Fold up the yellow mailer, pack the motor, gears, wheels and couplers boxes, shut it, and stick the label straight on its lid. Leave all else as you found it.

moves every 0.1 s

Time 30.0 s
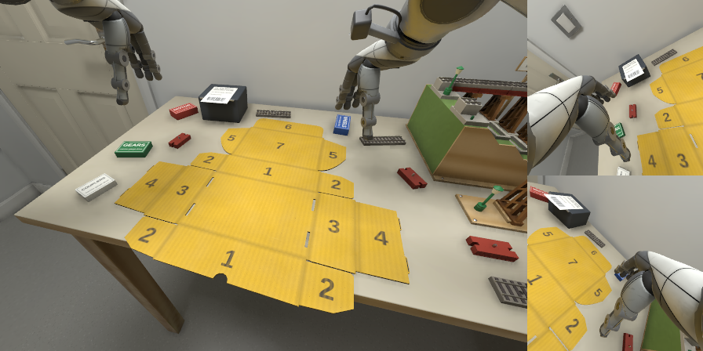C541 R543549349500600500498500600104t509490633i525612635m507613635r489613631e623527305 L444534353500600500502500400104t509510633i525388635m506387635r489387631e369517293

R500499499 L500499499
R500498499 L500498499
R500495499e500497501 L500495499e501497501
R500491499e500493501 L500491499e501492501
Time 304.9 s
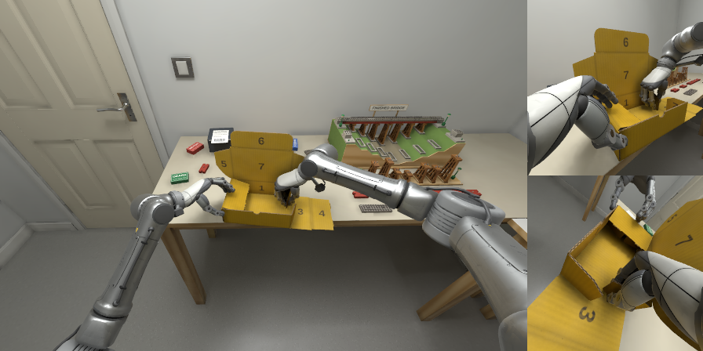C541 R522652387508600505402507517000t517540634i523555634m506554633r488553630e599590318 L469636375569572512473540412067t512491634i525408635m506408635r489409631e411640266

Rt502521492
Rt502521492
Rt502521492 Lr502494501
Rt502521492
Rt502521492
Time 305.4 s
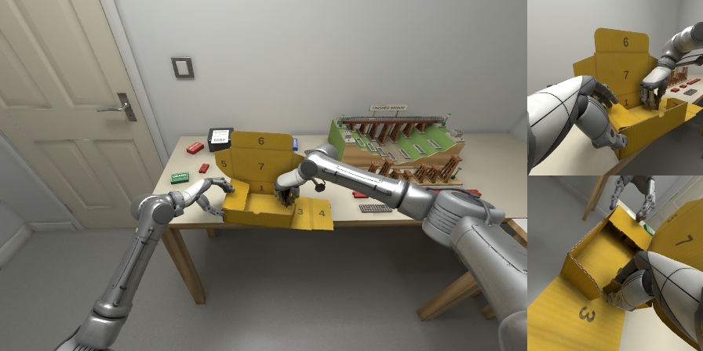C541 R522652387508600505402507517000t517540634i523555634m506554633r488553630e599590318 L469636374568572512474540412067t512491634i525408635m506408635r489408631e411640266

Rt502521492 L509506500498503499500t500498499
Rt502521492 L509505500500502498500r502494502
Rt502521492 L508503500501501497500
Rt502521492 L507502500501501496500r501496501
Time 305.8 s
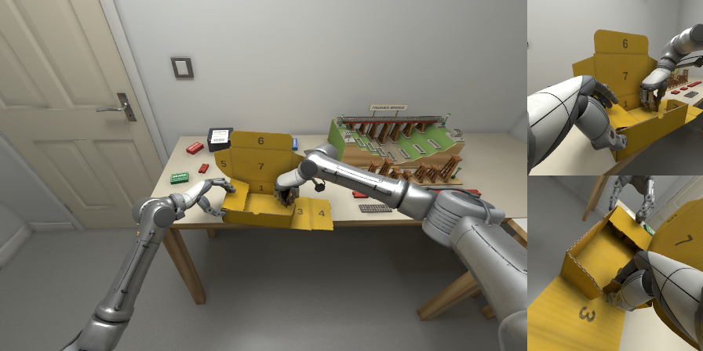C541 R521652387507600504402507517000t517541634i523555634m506554633r488553630e599589318 L470637374570570515476543413068t512491633i525408635m506408635r490402633e412641264

Rt502521492 L505501501500501499500r500501500
Rt502521492 L503501501498502503500t501496501i500501500m500501500r498505499
Rt502521492 L503502501497503505500
Rt502521492 L504502501497503507500t501495501r499499499
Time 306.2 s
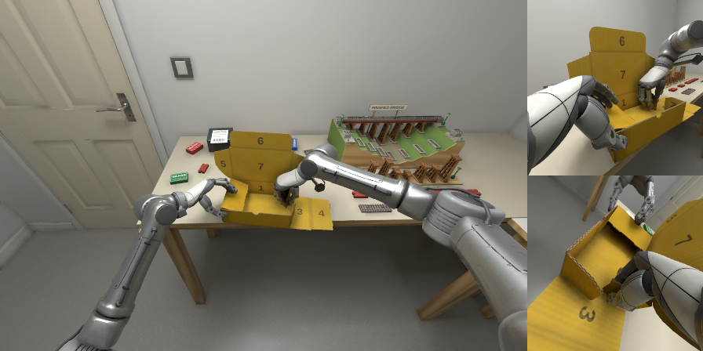C541 R521652387507600504402506517000t517541634i523555634m506554633r488553630e599590318 L471637374567573511471540413067t512492634i525408635m506408635r489404632e412640266

Rt502521492 L505504501496503509500i500501500r499500499
Rt502521492 L505505501496504512500t501491500i500504500m500502500r499504500
Rt502521492 L505506501496504514500t501485499i500507500m500503500r499508500
Rt502521492 L506506501496504516500t501481498i500509499m500505499r499511500e500490521
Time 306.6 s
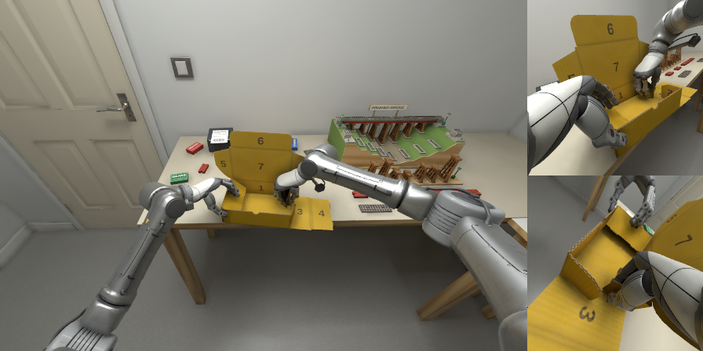C541 R521652387507600504402506517000t517541634i523555634m506554633r488553630e598590318 L472639374553585503460529413058t513486634i525414635m506411635r489405631e409637273

Rt502521492 L506507501496504516500t501484499i500506500
Rt502521492 L505507501497504516500t501487499i500504500m500504500r499509500
Rt502521492 L504507501498504515500t500490499i500501500r499507500
Rt502521492 L504507501499503515500t500495500i500499500m500501501
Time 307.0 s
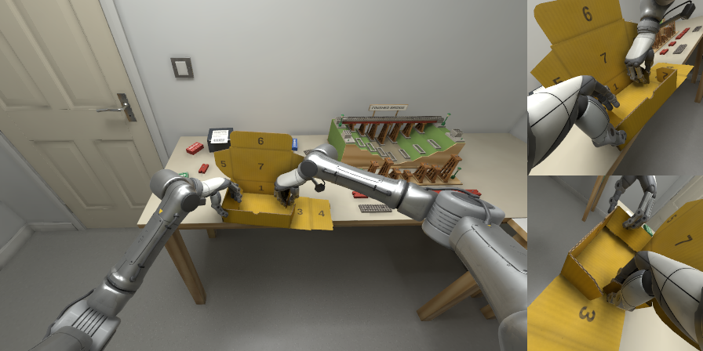C541 R521652387507600505402506517000t517541634i523555634m506554633r488553630e598590318 L473641373532595498449515415050t513483634i524419635m506415635r489411631e409632281

Rt502521492 L504508501500503514500t500502500i500494500m500497500r499501500
Rt502521492 L504508501500503514500t500501500i500497500m500499500r500502500
Rt502521492 L503507500499503513500t500502500i500496500m500498500r500500501
Rt502521492 L502506500499502510500i500499500m500501500
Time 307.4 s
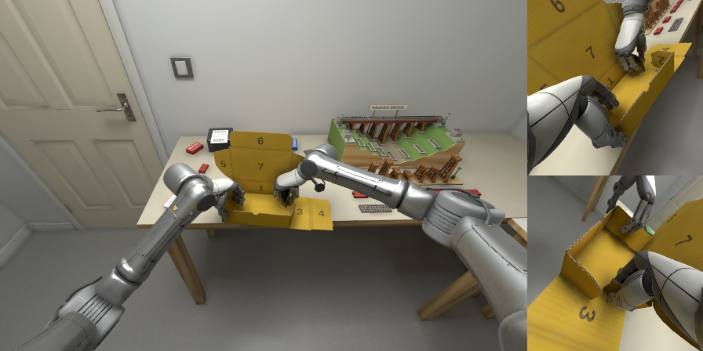C541 R521652387507600504402506517000t517541634i523555634m506554633r488553630e598590318 L474644372512599497444504417057t512487634i525414635m506413635r489412631e410629286

Rt502521492 L501505500500501508500t500498500m500500501r499501500
Rt502521492 L500504500500501506500t500499500m500500501r499501500
Rt502521492 L499504500499501505500t500494500i500502500m500501500r499504500
Rt502521492 L499505500499500505500t501487499i500506500m500503499r500507500
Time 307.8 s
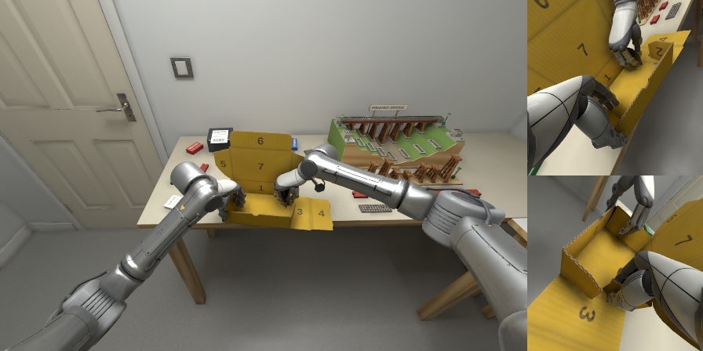C541 R521652387507600504402506517000t517541634i523555634m506554633r488553630e598590318 L474645372504600496443499418058t512488634i525414635m506413636r489412632e410628288

Rt502521492 L500504500500500504500t501479498i500510499m500505498
Rt502521492 L500504501500500504500t502475496i499511498m500506498
Rt502521492 L500503501500500503500t501483497i500505499m500503499
Rt502521492 L501502501500500502500t501488498i500503500m500504500r500506500
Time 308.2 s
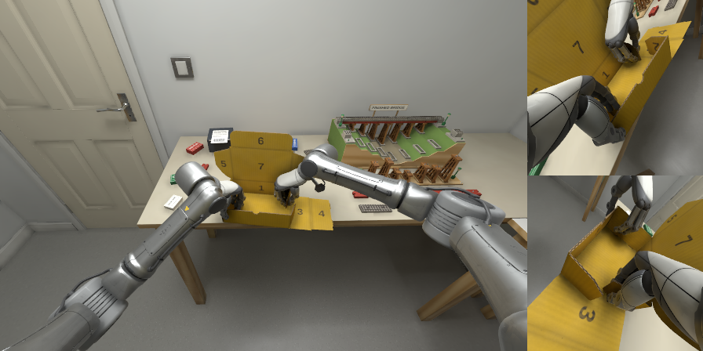C541 R521652387507600504402506517000t517541634i523555634m506554633r488553630e598590318 L474646372498600496443496418040t514478633i524425634m506419634r489416632e411627290

Rt502521492 Lt500493499i500499501m500501501r500507500
Rt502521492 Lt500496500i500498501
Rt502521492 Lt500499500i500496501m500498501
Rt502521492
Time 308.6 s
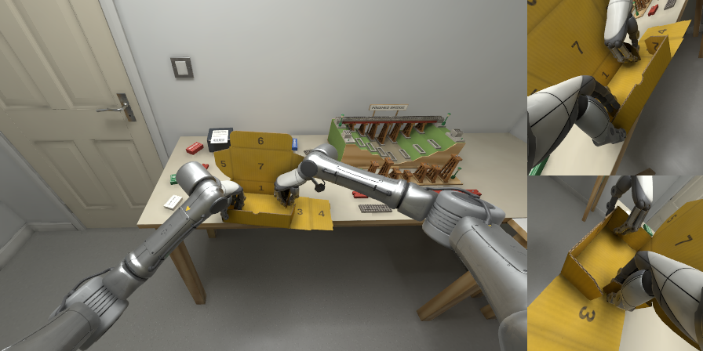C541 R521652387507600504402506517000t517541634i523555634m506554633r488553630e598590318 L474646372497600496443495418043t514480634i524422635m506420635r489421632e411627290

Rt502521492 L499502500498500497500t500499500i500497500r499502499
Rt502521492 L497502498496500493500r499500499
Rt502521492 L494502498497503492500t500502500i501495500m500496500r500494500
Rt502521492 L493502499499508495500t500500501r500496500
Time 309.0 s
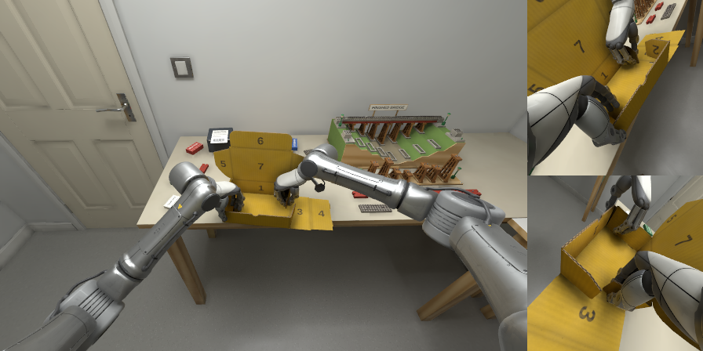C541 R521652387507600504402506517000t517541634i523555634m506554633r488553630e598590318 L473646371505600493439497421048t513482634i525418635m506417635r489418631e409627288

Rt502521493 L492502500500511498500t500503500i500495500m500496500r500494500
Rt502521492 L492501501501513498500t500501500i500498500
Rt502521492 L492501502502515498500t499504500i500497500m500497500r499494500
Rt502520492 L492501504502517498500t500501500i500499500m500499500
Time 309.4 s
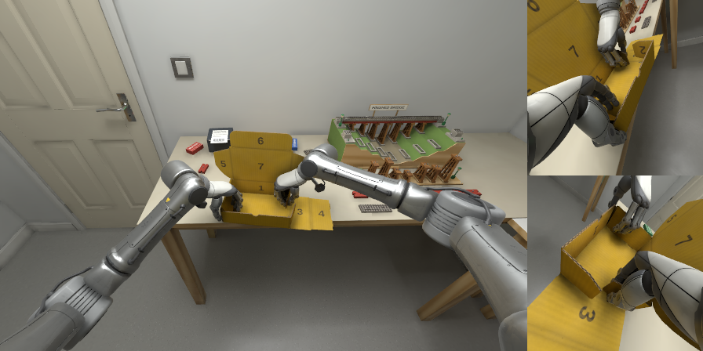C541 R521652387507600504402506517000t517541634i523555634m506554633r488553630e598590318 L470647371506600494423500436054t513485634i525414635m506414635r489411631e404624289

Rt502520492 L493501505501515499500t499503500i500497500m500497500r499495500
Rt502521492 L496501505500512499500t500499500i500499500m500500501r500499500
Rt502521492 L499501505500510499500t500501500m500499500r500499500
Rt502521493 L500501505500509499500t500499500r500498500
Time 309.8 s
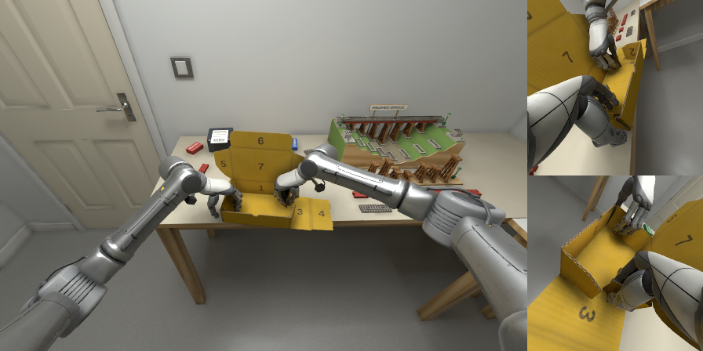C541 R521652387507600504402506517000t517540634i523555634m506554633r488553630e599590317 L468647373506600493413502451056t513485634i525413635m506413636r489408631e401620293

Rt502521493 L499500505500508499500t500498500m500501500r500499500
Rt502521492 L499500505500508499500t500493499i500504500m500503499r500501500
Rt502521492 L500501505501509499500t501482497i499510499m500506499
Rt502521492 L500501506501509499500t503469493i499518498m500510498r500504500
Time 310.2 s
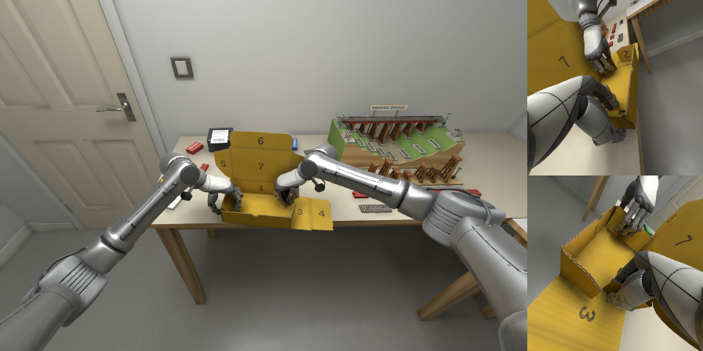C541 R521652387507600504402506517000t517541634i523555634m506554633r488553630e599589317 L468647375506600494407504463040t515474633i524419635m506416635r489408631e401617296

Rt502521492 L499500506500508499500t502471492i499517497m500510498r500505500
Rt502520492 L499500506500508499500t501480495m500508499
Rt502521492 L502499506503508499500t500486497i500506499m500509499r500504500
Rt502521492 L503499507507509499500t499493499i500502500m500506500
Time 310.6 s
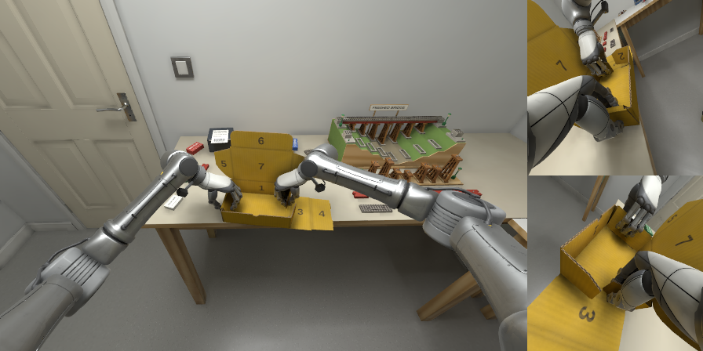C541 R521652387507600504402507517000t517540634i523555634m506554633r488553630e599589318 L468647377507600496403506476020t516464632i524432633m507424634r489413631e402614300

Rt502521492 L503499509511509500500t499494499i500501501r500502500
Rt502521492 L502500510514509501500t498498499i500498501m499501500r500502500
Rt502521492 L501500509515509501500t499496499i500500501m500502500
Rt502521492 L501500509516509501500t498498500
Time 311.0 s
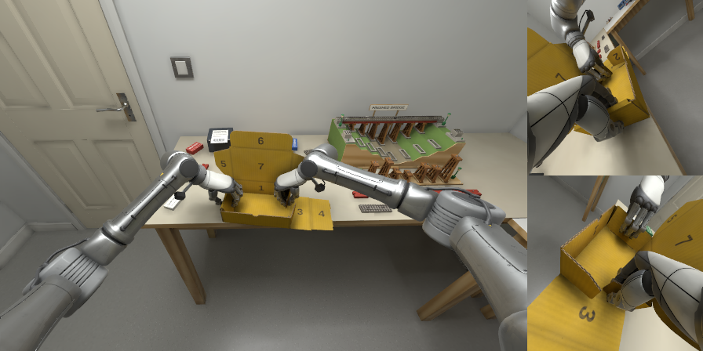C541 R521652387507600504402506517000t517540634i523555634m506554633r488553630e599590317 L468647382507599515401508491021t516465632i525429635m507426634r489415631e401614299

Rt502521492 L500501509516509501500t499490498i499506499m500504500r500503500
Rt502521492 L500501509516509501500t499489497i499507498
Rt502521492 L500501508516508500500t499490497i499508498
Rt502521492 L500500507517506498500t498491497r500503500
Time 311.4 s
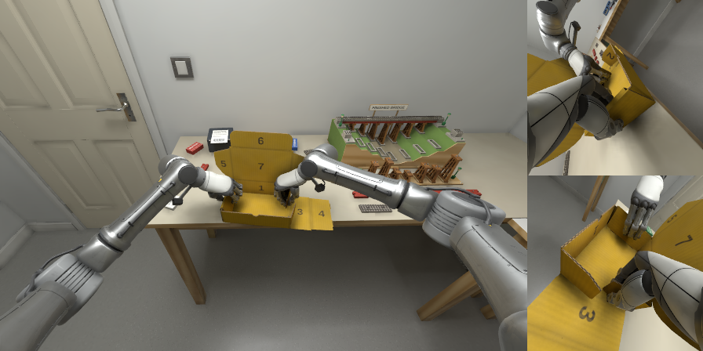C541 R521652387507600504402506517000t517540634i523555634m506554633r488553630e599590318 L468647386510592538401508506015t517462632i524431634m506429634r489418631e399615296

Rt502521492 L500501507517505496500t499490497i499508498m500504499
Rt502521492 L500501507517505496500t498491497r500503500
Rt502521492 L500501507517505497500t498491497r500503499
Rt502521492 L500501507517505497500t498492498e501512486
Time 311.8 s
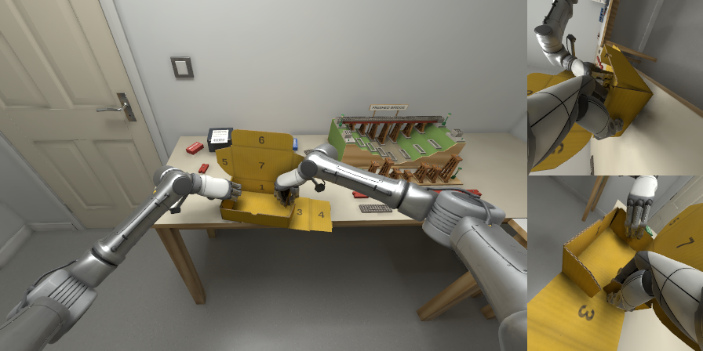C541 R521652387507600504402506517000t517540634i523555634m506554633r488553630e599590317 L468647389519579559402511517013t517461632i524432634m507432634r489422631e397620290

Rt502521492 L500501507518505496500t498492498i500507498r500502500e502512486
Rt502521492 L501501507518505496500t497493498
Rt502521492 L501501506513503497500t499482493i499513496m500504499r500502500
Rt502521492 L501502503t501470485i497520492m500508497r500505499
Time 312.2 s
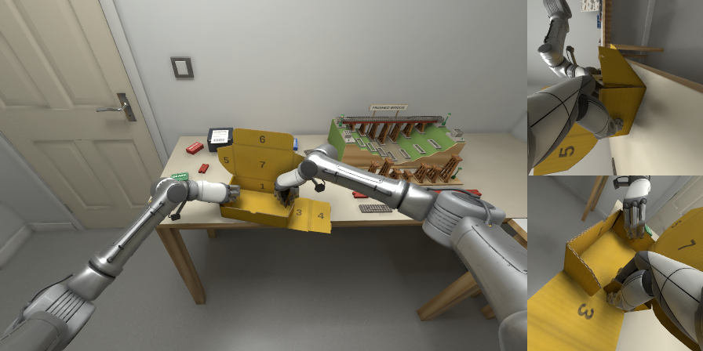C541 R521652387507600505402506517000t517540634i523555634m506554633r488553630e599590317 L468647392526563573404511525010t517460632i525433634m507433634r489424631e397624285

Rt502521492 Lt501470485i497520492r500505499
Rt502521492 Lt501470485i498520492m499508497r500504499
Rt502521492 L502501501t500471486r500504500
Rt502521492 L503502501t500471486i498520492
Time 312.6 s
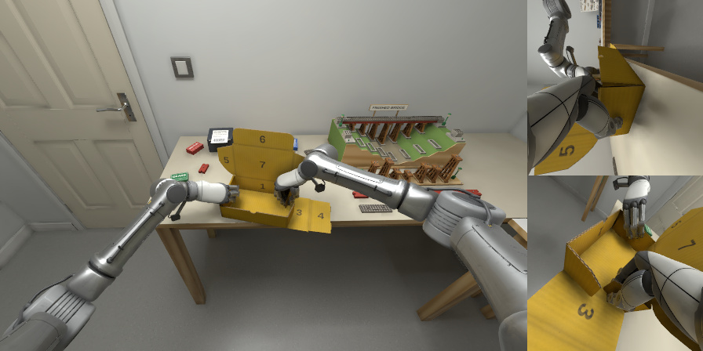C541 R521652387507600505402506517000t517540634i523555634m506554633r488553630e599590317 L468647392526563573404511525007t517458631i526435634m506435633r489430630e397624284

Rt502521492 Lt500471485m500508497r500503500
Rt502521492 L502503501t500471485r500503500
Rt502521492 Lt500471485r500503500
Rt502521492 L502504501t500471485r500503500
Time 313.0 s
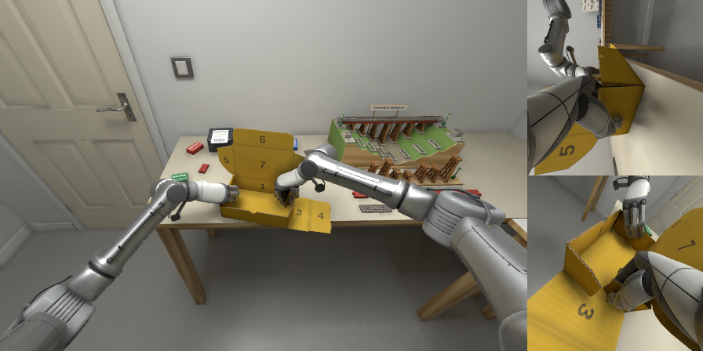C541 R521652387507600505402506517000t517540634i523555634m506554633r488553630e599590318 L468647392526563573404511525006t517458631i526435634m507435633r489433630e397624284

Rt502521492 Lt500471486r500503499
Rt502521492 Lt500471486r500503499
Rt502521492 Lt499471486
Rt502521492 Lt499471485
Rt502521492 Lt499471486
Rt502521492 Lt499471486
Rt502521492 Lt499471486
Rt502521492 Lt499471486
Rt502521492 Lt498471486
Rt502521492 Lt498471486
Rt502521492 Lt498471486m500507498
Rt502521492 Lt498471486i496520492
Rt502521492 Lt498471486
Rt502521492 Lt498471486
Rt502521492 Lt498471485
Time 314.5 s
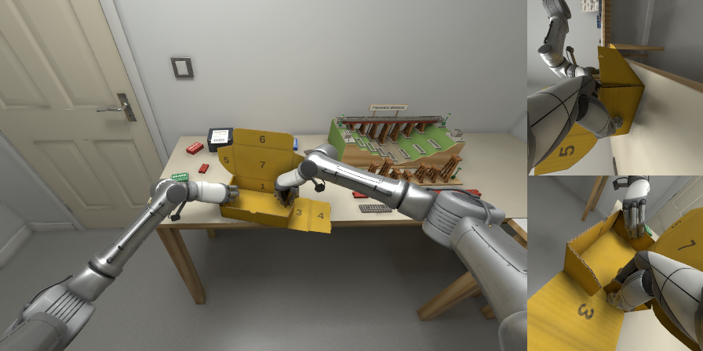C541 R521652387507600505402506517000t517540634i523555634m506554633r488553630e599590318 L468647392526563573404511525007t517458631i523436634m507435634r489434630e397624285

Rt502521492 L502504501500501500500t497471485
Rt502521492 L502505501500502500500t497471485
Rt502521492 L502506502499502500500t497471486
Rt502521492 L501507502499502500500t497471486
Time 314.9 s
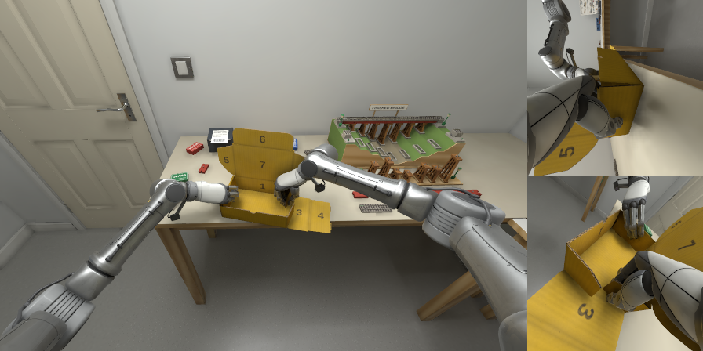C541 R521652387507600505402506517000t517540634i523555634m506554633r488553630e599590318 L468647392528562573404511527006t517458631i522435634m507435634r489434630e397623285

Rt502521492 L501508502499502500500t496472486m499507497
Rt502521492 L501509502498502500500t496472486
Rt502521492 L501510502498502500500t496472486
Rt502521492 L501511502499503500500t495472486i500521491
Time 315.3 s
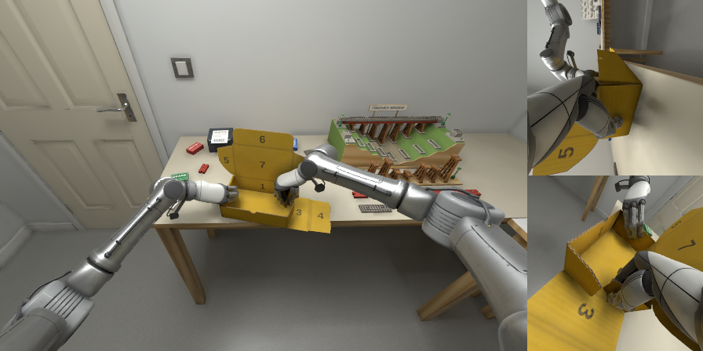C541 R521652388507600505402506517000t517540634i523555634m506554633r488553630e598590318 L467647393531562572405511530006t518457631i522435634m506435634r489435630e397622287

Rt502521492 L501512501t503470485i500519493m500508497r500502500
Rt502521492 L501513501498502501500t503471485
Rt502521492 L501514501498502501500t503471485i497518492
Rt502521492 Lt503471485r500503499
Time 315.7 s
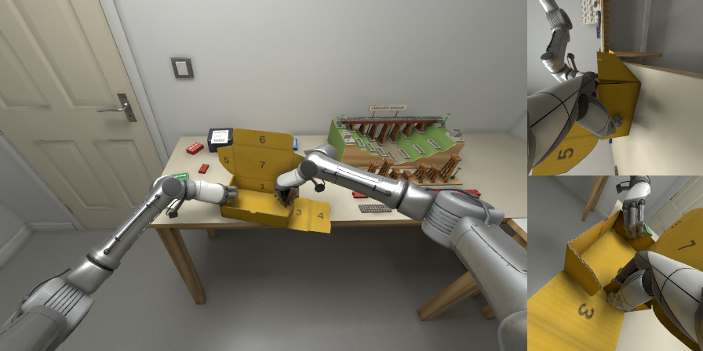C541 R521652388507600505402506517000t517540634i523555634m506554633r488553630e598590318 L467647393533562571406511534005t518456631i525435634m506435634r489435630e396622288

Rt502521492 Lt503471486i497519492
Rt502521492 Lt503472486
Rt502521492 Lt503472486i497517493
Rt502521492 Lt503472486
Rt502521492 Lt503472486
Rt502521492 Lt502479490i499513495m500505498r500502500
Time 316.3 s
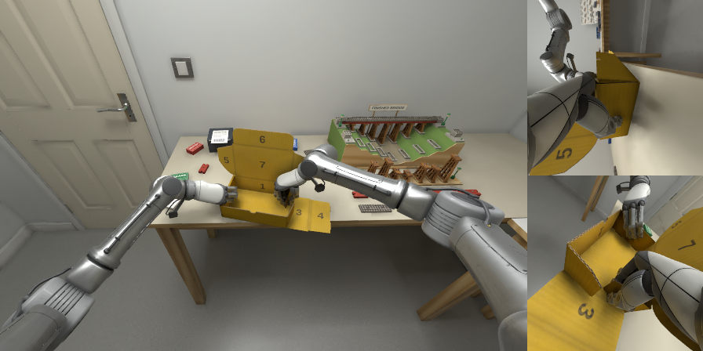C541 R521652388507600505402506517000t517540634i523555634m506554633r488553630e598590318 L467648393533562571406511534003t518455631i524436634m506436634r489435630e397621288

Rt502521492 L502512500t501484493i499510496m500504498r500501500
Rt502521492 Lt500487495i499508497m500502499
Rt502521492 L502513501500500500500t500490496i499507498
Rt502521492 Lt500491497i500506498m500501499
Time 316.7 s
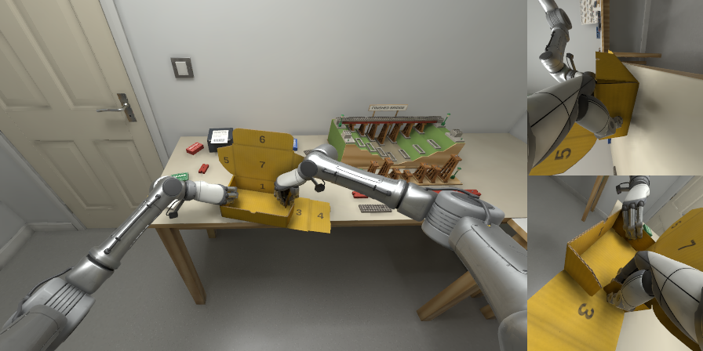C541 R521652388507600505402506517000t517540634i523555634m506554633r488553630e598590318 L467648393533562571406511533005t518457631i524436634m507435634r489435631e397622288

Rt502521492 L501513501t500492498i500505499m500501500r500501500
Rt502521493 L501513501501501500500t500493498i500505499
Rt502521493 L501512501t500493498i499504499m500501500
Rt502521492 Lt500492498i499506499m500503500
Rt502521492 Lt500492498
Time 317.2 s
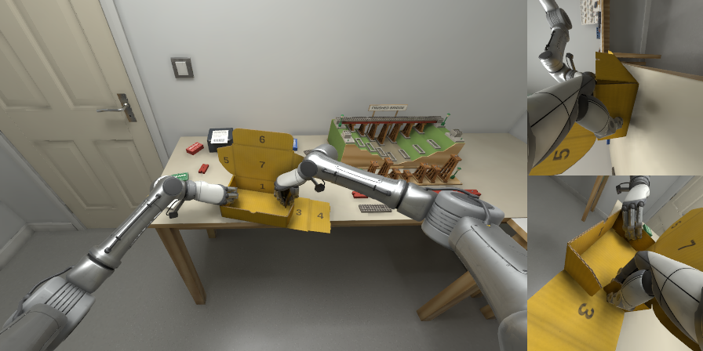C541 R521652388507600505402506517000t517540634i523556634m506554633r488553630e598590318 L467649393533563570406511534007t517458632i524435634m507435634r489435631e397621288

Rt502521492 Lt500492498m500502500
Rt502521492 Lt500492497i500506498m500503499
Rt502521492 Lt500491497i500506498
Rt502521492 Lt500491497
